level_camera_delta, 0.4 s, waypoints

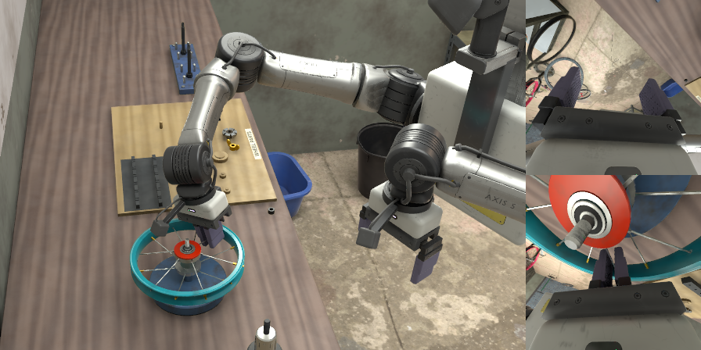R -59 896 998, 26 96 -5, -80 25 54, 8. L 230 690 749, 0 100 0, -64 0 77, 94. Base. Camera 1830, 3 60 80, 100 -5 0

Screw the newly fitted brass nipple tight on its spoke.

R501500498557521575501 L500500499 B500500500
